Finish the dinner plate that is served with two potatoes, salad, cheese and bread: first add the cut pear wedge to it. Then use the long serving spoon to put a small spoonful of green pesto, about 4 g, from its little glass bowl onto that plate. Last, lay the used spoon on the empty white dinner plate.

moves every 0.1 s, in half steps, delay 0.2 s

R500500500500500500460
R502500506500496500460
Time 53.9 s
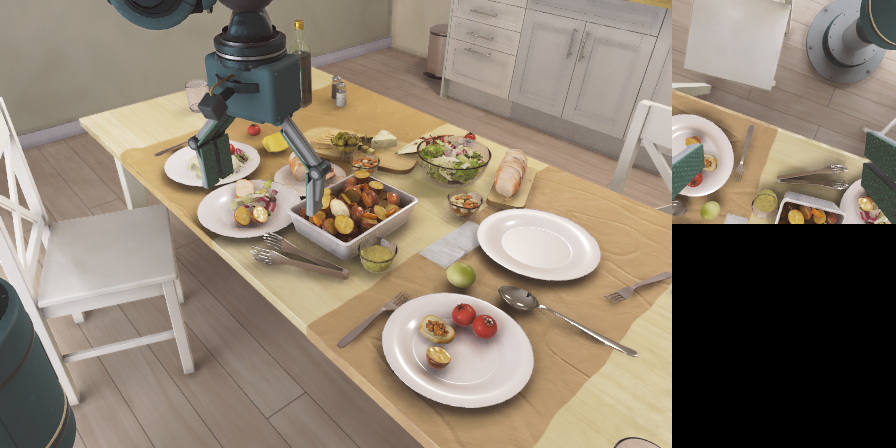C535 R477602417500600500414500551164e335458400

R505502515500488500460
R512508532501478502500
R520510550501472502460
R530514568501470502460
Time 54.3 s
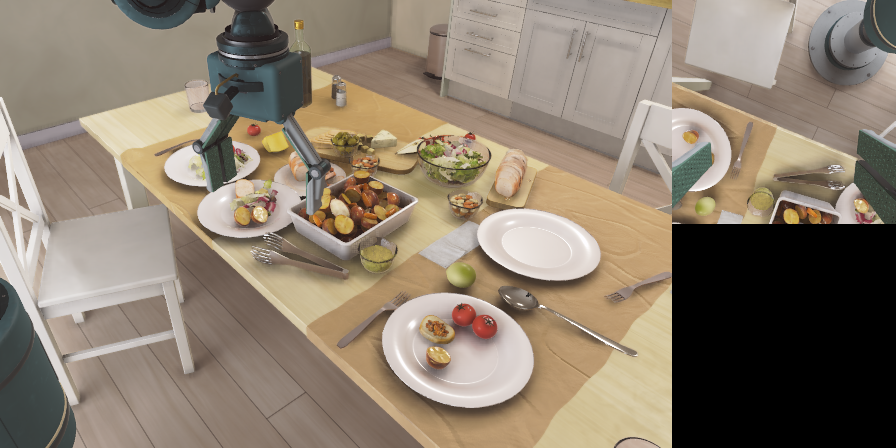C535 R479603420500600500409500542132e337458400

R533516584501468502460
R538520593501468502460
R539518595503468501466
R541518594503468501500
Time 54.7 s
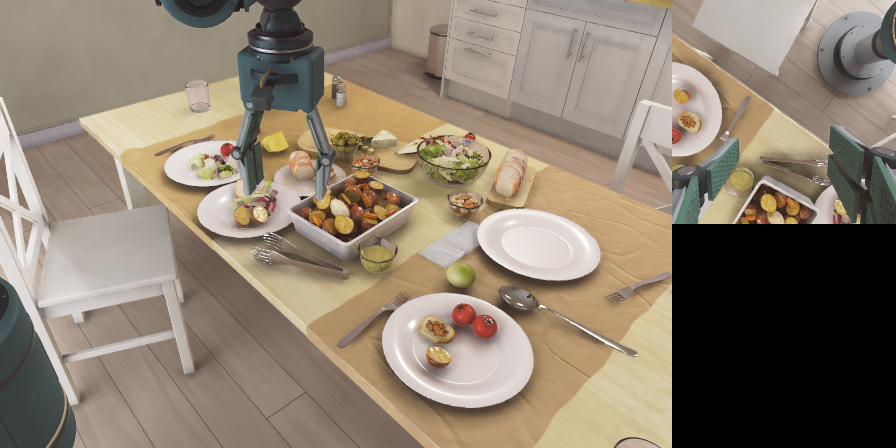C535 R486606438498600498402499519080e351458403

R539520595503468501500
R539520597504466501500
R539518595504466501500
R539520595503468501500
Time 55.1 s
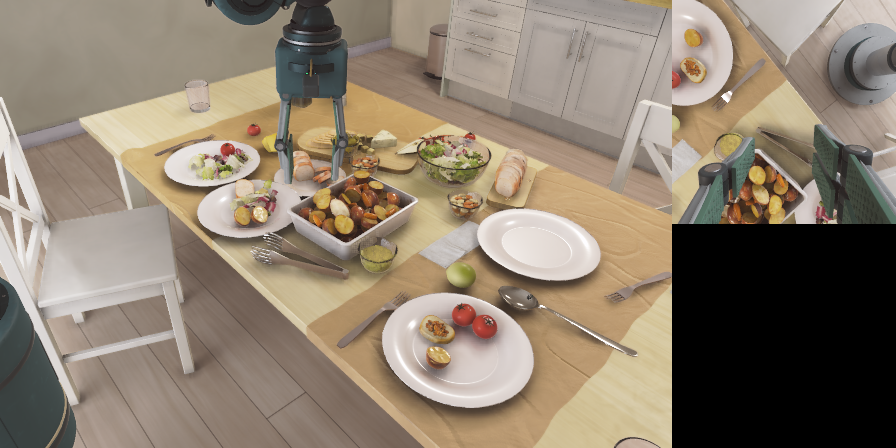C535 R496610458497600497400497494068e368460410

R539520595503468501500
R539520595504468501500
R539520595504468499500
R541520594502468499500
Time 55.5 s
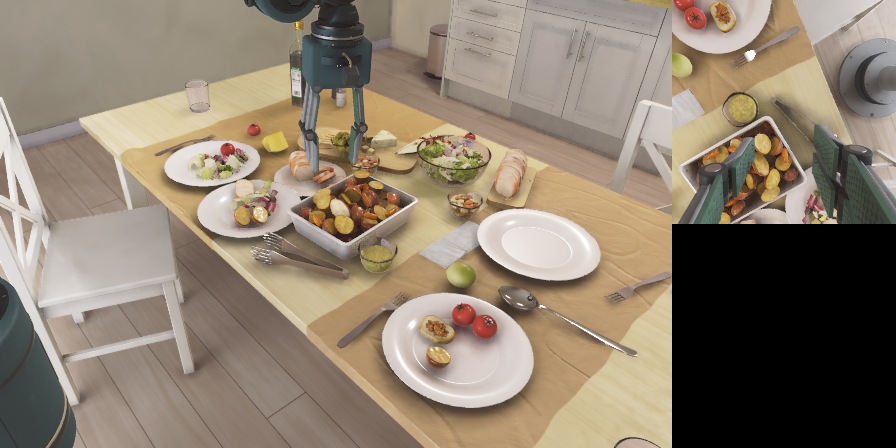C535 R505615479497600495405495469068e382465420

R539520595502468499500
R539520595502468499500
R539520595502468499500
R541522594502468499500
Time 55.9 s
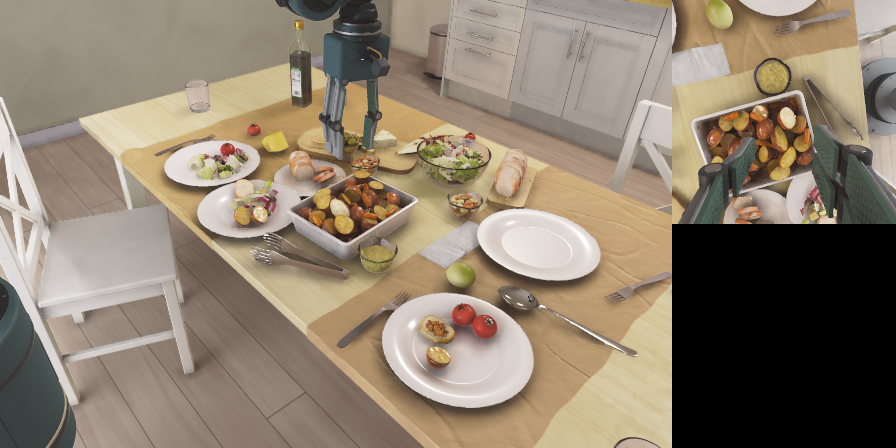C535 R514619500497600494416494447068e395471432

R539520595502468499500
R539520595502468499500
R541522594502468499500
R541522594502468499500
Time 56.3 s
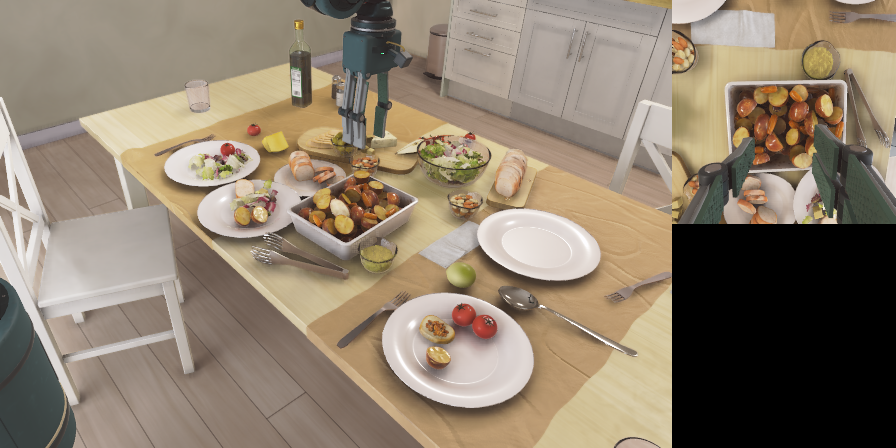C535 R523624521498600492432493427068e407480445

R539522595501468497500
R539522595503468497500
R541522594503466497500
R540524592501466497500
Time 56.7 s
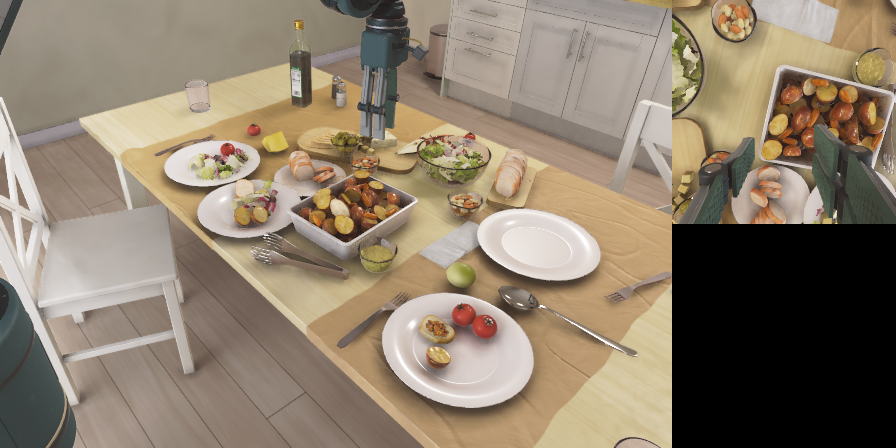C535 R533628541500600491451492413068e417491458

R539524595501468497500
R541524594501468497500
R541522594503468497500
R540524592503468497500
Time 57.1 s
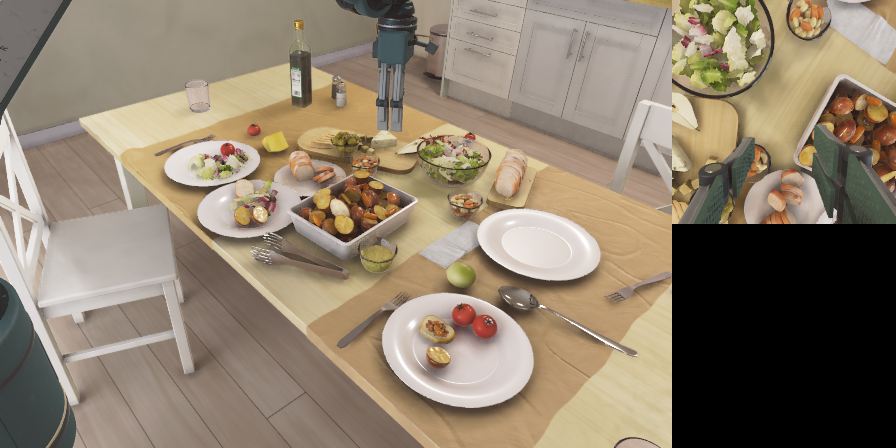C535 R542633562502599490475490404068e426505471

R540526592503468497500
R537530591503468497500
R536530579503468495500
R531536572503466495500
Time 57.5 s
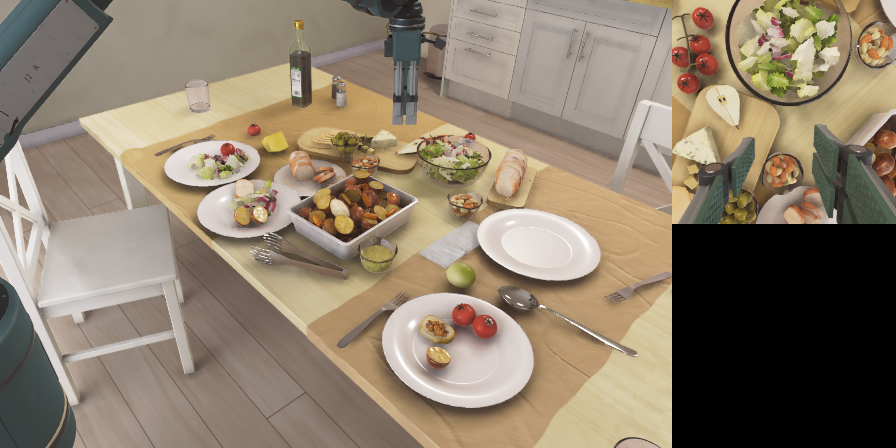C535 R551639582504599490500490401068e434523484

R527542565503466495500
R526544557503468497500
R522544548503470497500
R518538536503474497500
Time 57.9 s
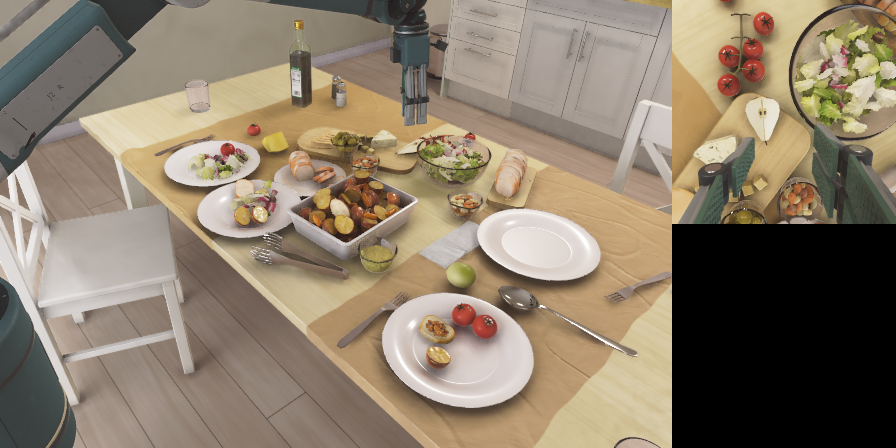C535 R557648596507599491525489404068e439540493

R512524524503482497500
R510512512501490497500
R504506505501496497500
hold
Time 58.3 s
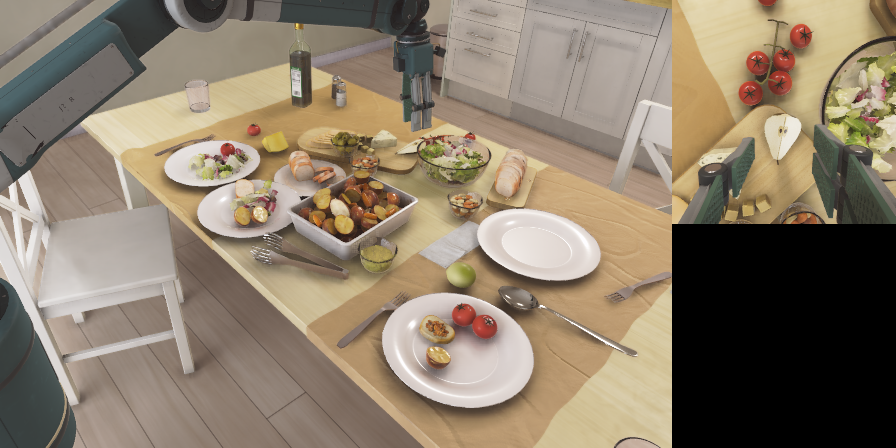C535 R560654602510599492538489408068e440548497

hold
hold
R502506499
R502518499500498500500
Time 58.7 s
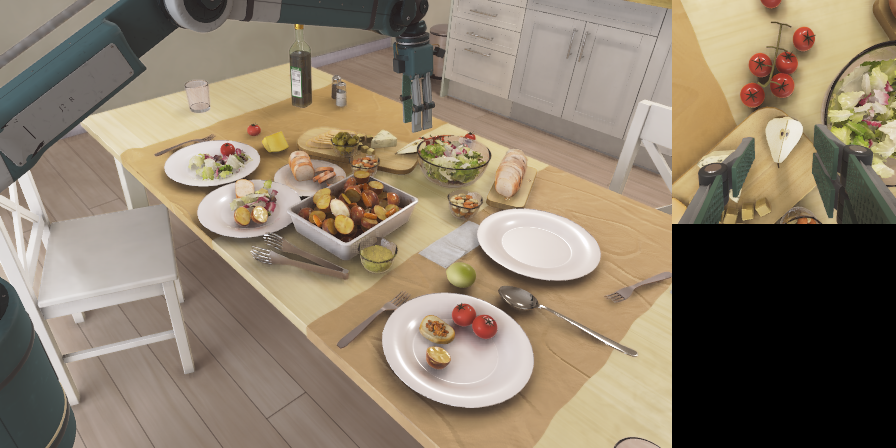C535 R560654602510599493538489408068e440547496

R501534497498496501500
R503546497497496499500
R506548498
R504540499
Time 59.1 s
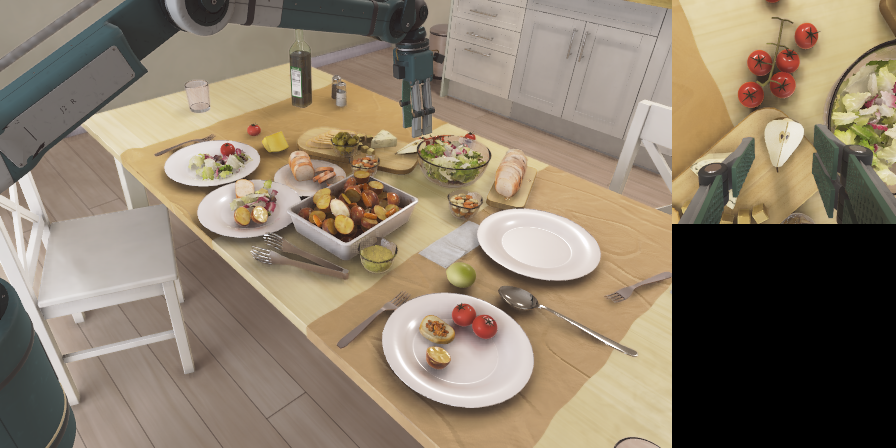C535 R561661602511599492540489409068e441550497

R506536498
R506534498
R506530498
R503522497
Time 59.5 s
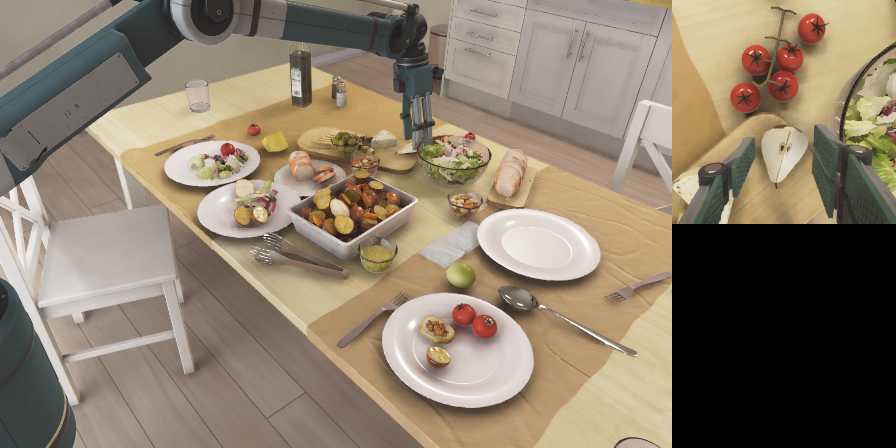C535 R562669602511599492541488409068e442554498

R501510497500498500500
hold
hold
R500500500500500500484
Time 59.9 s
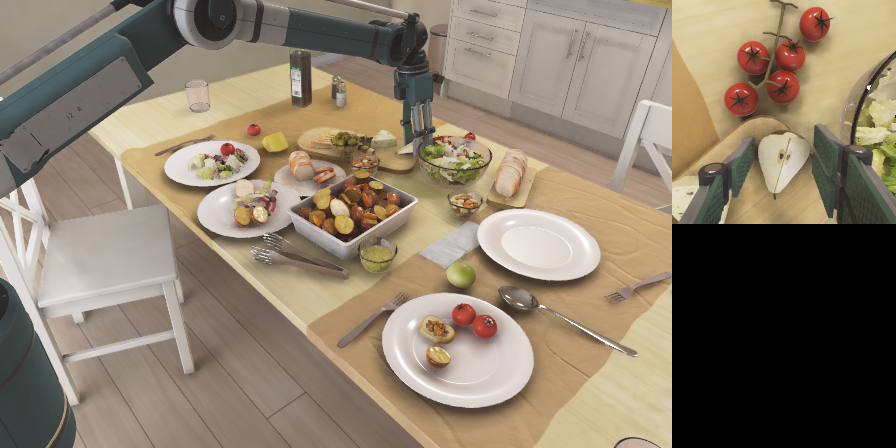C535 R562672601511599492541488410068e443556498

R500500500
hold
hold
hold
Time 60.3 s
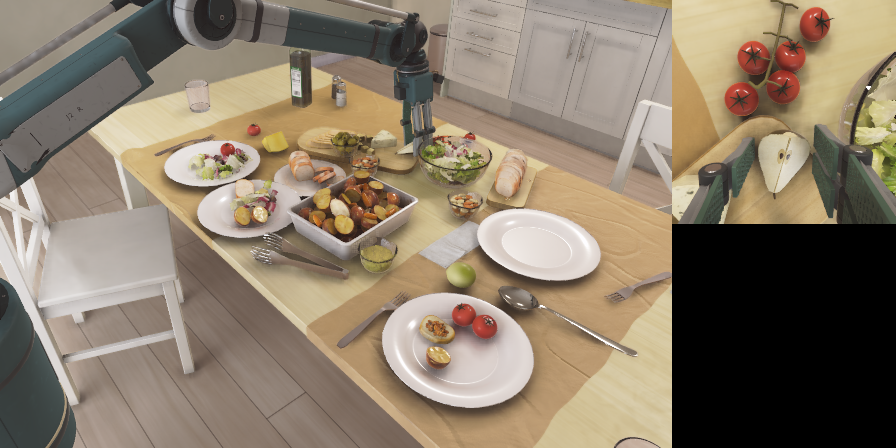C535 R562672601511599492541488410065e443556498

hold
hold
R500496500
R500488500
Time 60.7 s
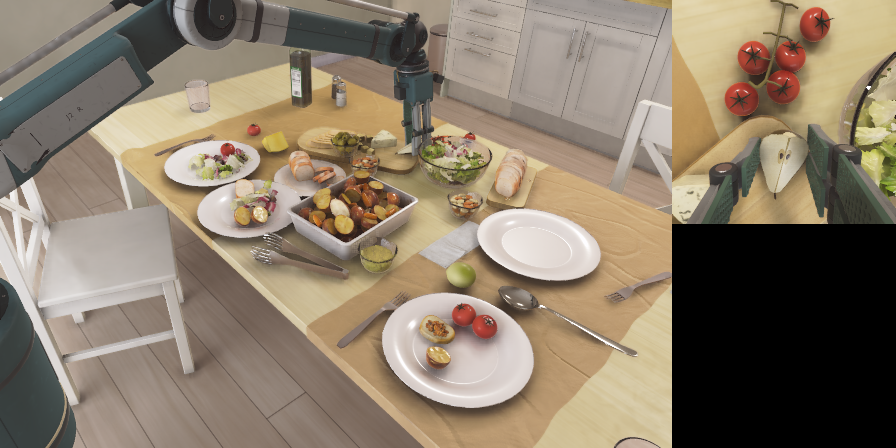C535 R562672601511599492541488410053e443556498

R500476500
R500468500
R500466500
R500468500
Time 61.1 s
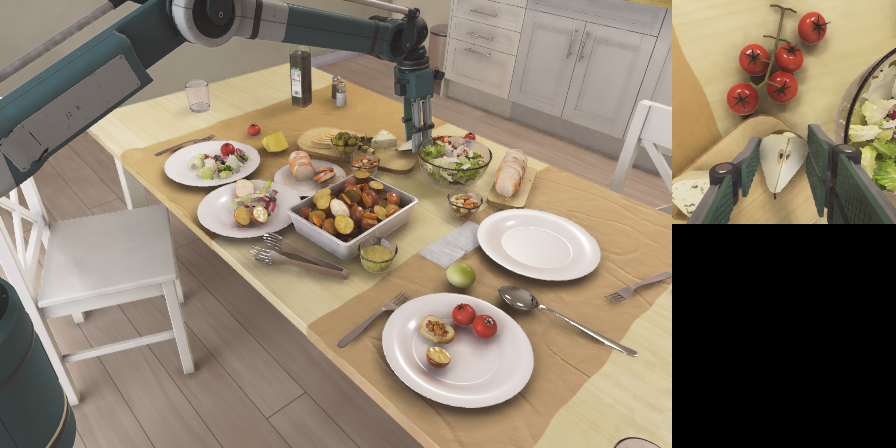C535 R562668601511599492541488410053e442553498

R500474500
R500484500
R500494500
R500498500
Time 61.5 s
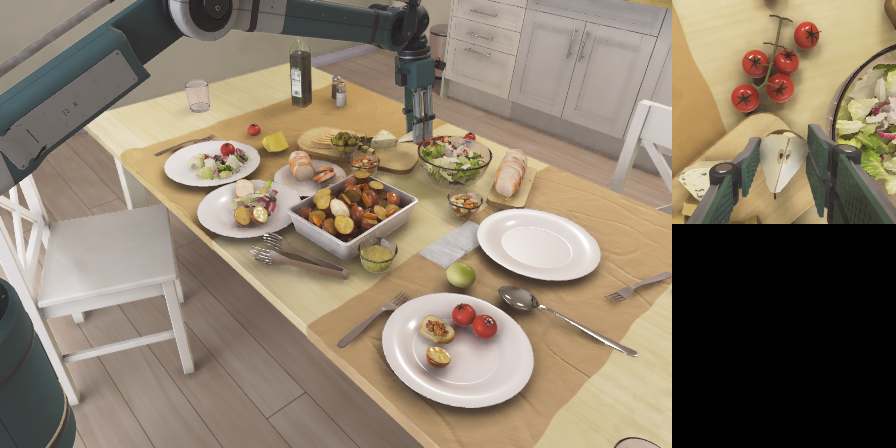C535 R562662601511599492541488410053e442551497

hold
hold
R498490501
R494480500
R481466492
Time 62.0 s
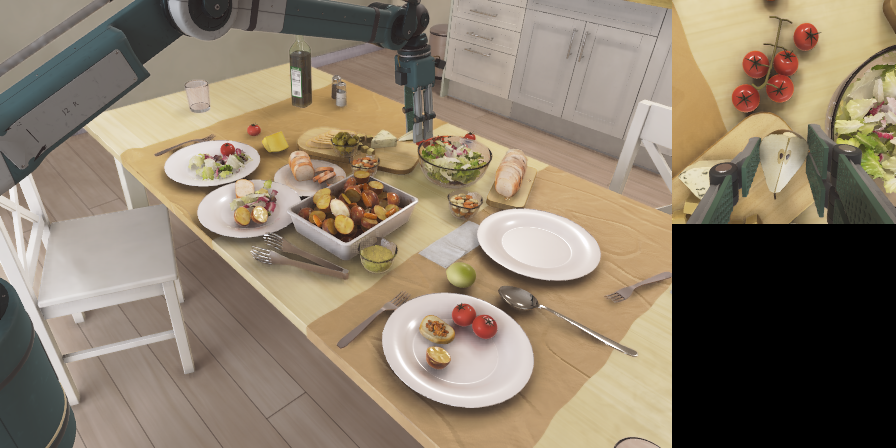C535 R562662601511599492541488410053e442551497

R466456479
R447450465498502501500
R431456455499504503500
R421470450499504504500
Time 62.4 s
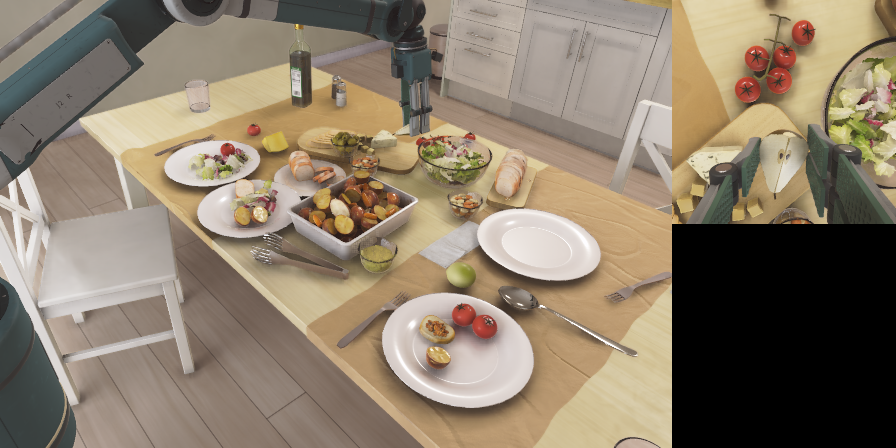C535 R557653598512599492541488410053e436536493

R417482445498506507500
R415492443496508508500
R415496443497510509500
R413500444497508509500
